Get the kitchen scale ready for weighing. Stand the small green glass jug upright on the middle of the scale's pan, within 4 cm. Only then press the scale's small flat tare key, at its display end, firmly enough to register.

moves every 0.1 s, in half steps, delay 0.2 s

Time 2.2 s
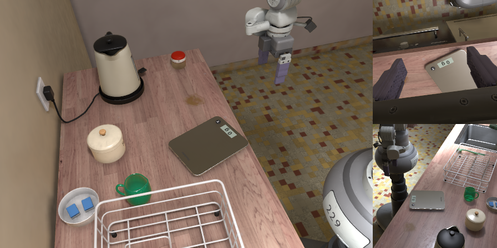C545 R555639435500600500528500404094e592530378

hold
R493500495500502500500
R483504488498504498500
R464508475498508498500
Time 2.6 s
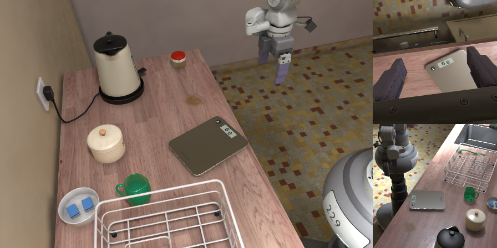C545 R554639435500600500527500404094e592530378

R442512461498512496500
R421514449498518496500
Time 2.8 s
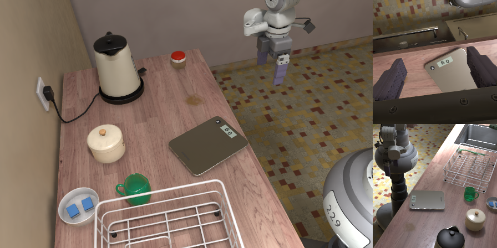C545 R552640433501600499525499403094e590531378

R406516438498524496500
R397518433498528496500
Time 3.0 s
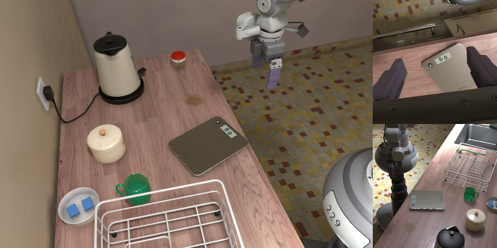C545 R545641429502600498520498402094e587532378

R395520431498528496500
R395520431500530498500
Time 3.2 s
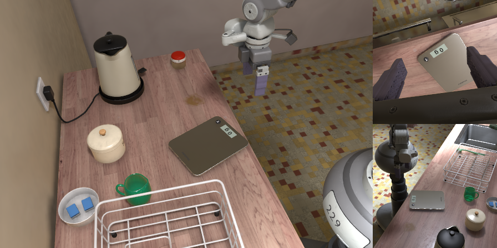C545 R536643423503600497512497401094e581533376

R395520433500530498500
R397518431500530496500
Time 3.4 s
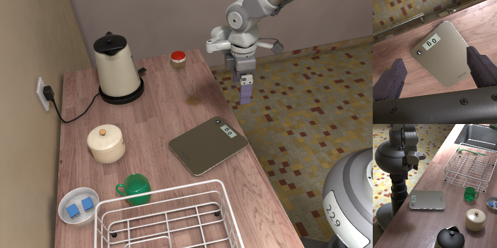C545 R526645417504600497502496400094e576536375

R397520431498530496500
R395520431498530496500
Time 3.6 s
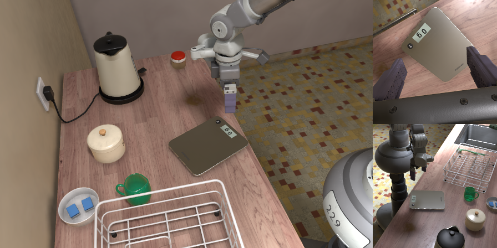C545 R517646411505600496492496400094e570538373

R395520433500530498500
R395520431500530496500
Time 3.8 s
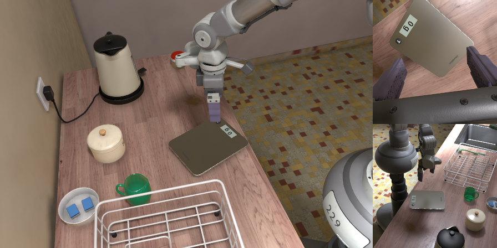C545 R507648404506600495483496402094e563542371

R397520431500530496500
R395520431500530496500
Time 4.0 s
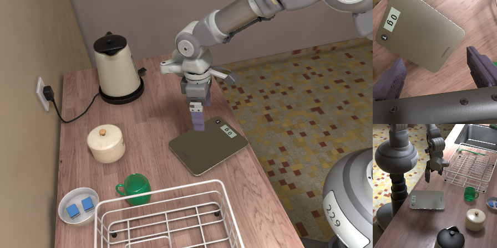C545 R497650398507600494473496404094e557546369

R395520433500530496500
R395520433500530496500
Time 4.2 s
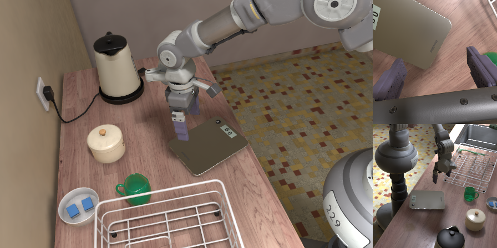C545 R488652392509599493464497407094e550552366

R397520433500530496500
R397524433500528496500
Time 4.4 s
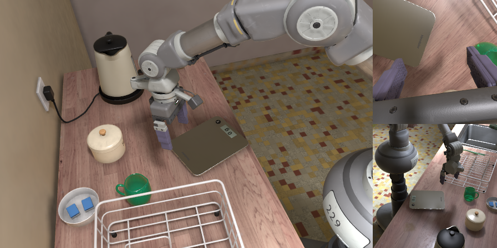C545 R478654385510599492455497411094e544559364

R399530431500528496500
R408540436500526496500
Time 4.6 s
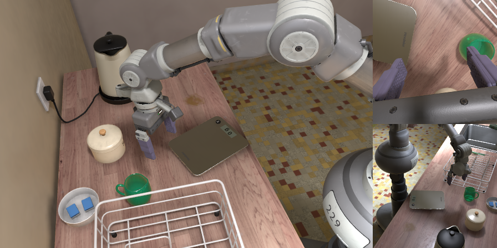C545 R469656379511599491447498415094e538567361

R422548443500522498500
R446548457500516498500
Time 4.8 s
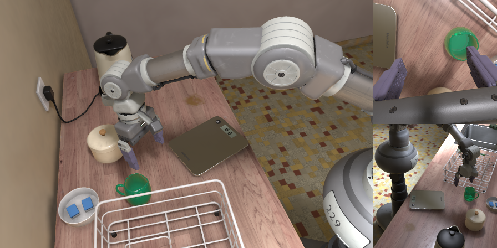C545 R460659373512599490440500420094e532578359

R469542471498510498500
R487528485
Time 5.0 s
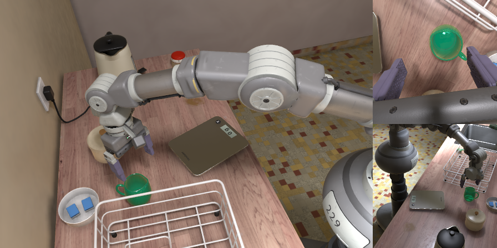C545 R454664368512599490435500424094e528589358

R496514496
hold
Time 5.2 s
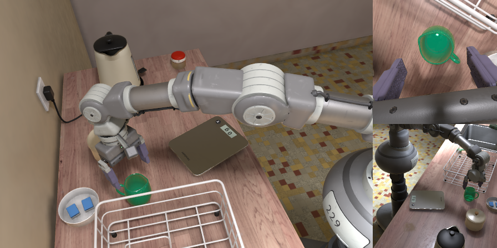C545 R452667366513599489434500425094e527595358

hold
hold
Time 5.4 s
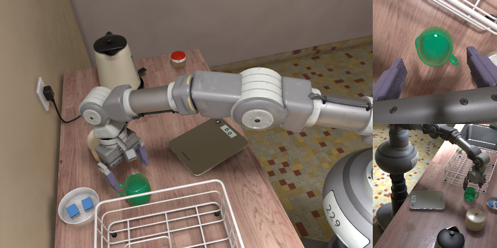C545 R452667366513599489433500425094e527596358

hold
hold
R500498500
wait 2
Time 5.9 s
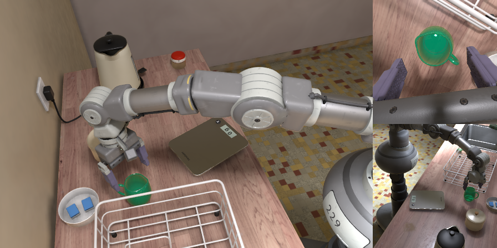C545 R452667366513599489434500425094e527595358

hold
R502510500
R502524498
R506548495
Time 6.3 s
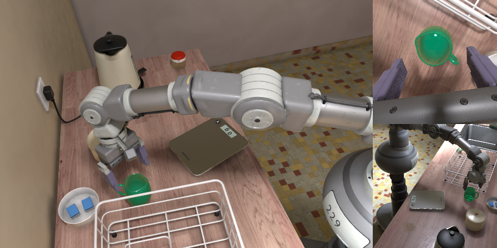C545 R452667366513599489434500425094e527596358

R507566493
R509578493
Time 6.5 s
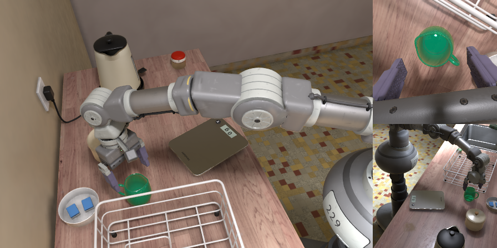C545 R452669366513599489434500425094e527596358

R509574493
R507558493
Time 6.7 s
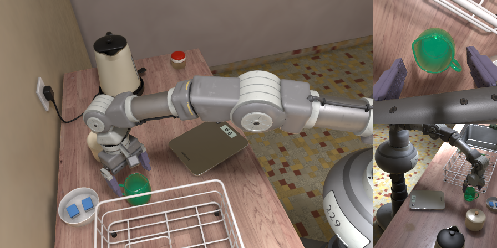C545 R453677366513599489434500425094e526599357

R506542495
R504522498
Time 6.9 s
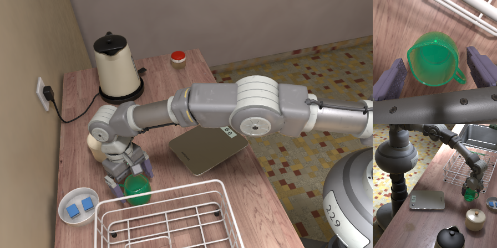C545 R454684365513599489434500425094e526601357

hold
hold
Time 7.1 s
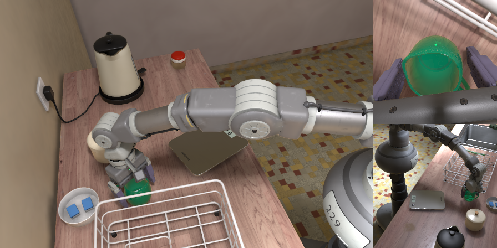C545 R454687364513599489434500425094e526602357

R500498500500500500473
hold
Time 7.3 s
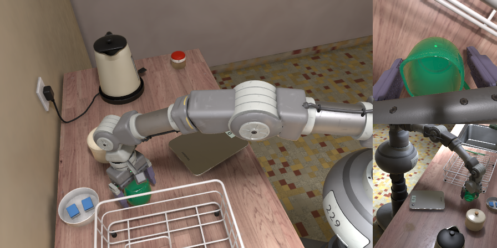C545 R455688364513599489434500425094e526602357

hold
hold
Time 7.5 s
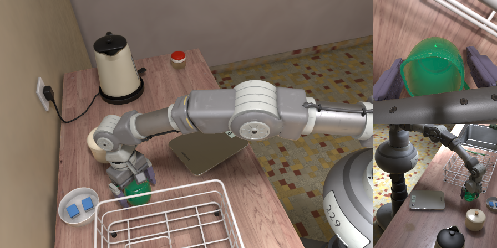C545 R454688364513599489434500425094e526602357

hold
hold
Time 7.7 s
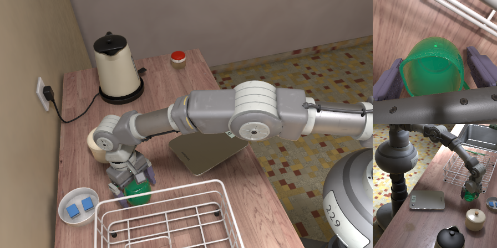C545 R454688364513599489434500425076e526602357

R500498500
R502488500
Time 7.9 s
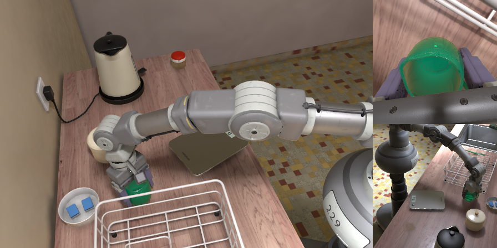C545 R454688364513599489434500425075e526602357

R502472502
R507450505
R513438509
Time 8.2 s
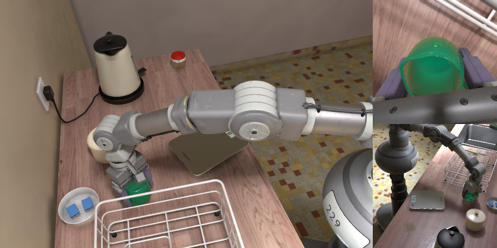C545 R454687364513599489434500425075e526601357

R515442513
R515456511
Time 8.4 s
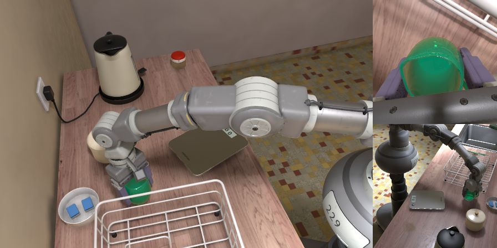C545 R455682365512599489434500425075e527596357

R511476507
hold
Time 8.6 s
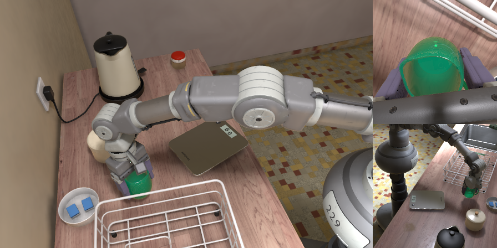C545 R456678366512599489433500425075e527593357

R502496502
hold
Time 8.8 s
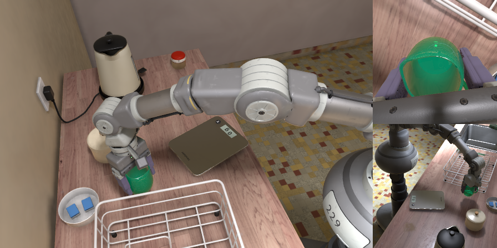C545 R457675367513599489434500425075e528589357

hold
R511498507
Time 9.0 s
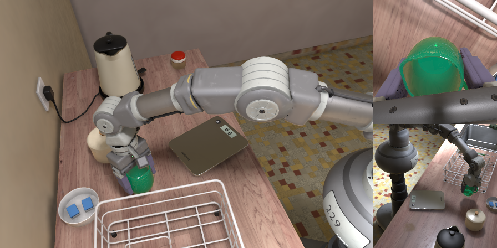C545 R457675367513599489434500425075e528590357

R522498518
R542496536
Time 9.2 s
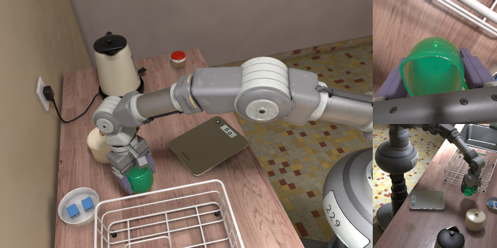C545 R457675367513599489434500425075e528589357

R559496553
R577498567
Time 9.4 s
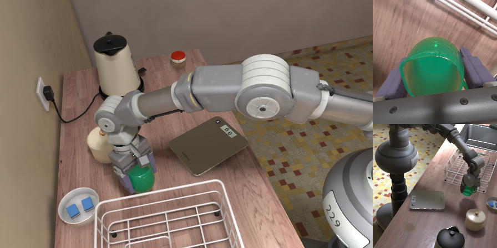C545 R460675369513599489434500425075e530585358

R589498576
R594498580
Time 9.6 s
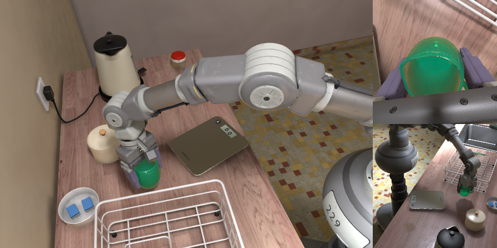C545 R465675374512599488434500425075e532579361

R596496581
R594496582
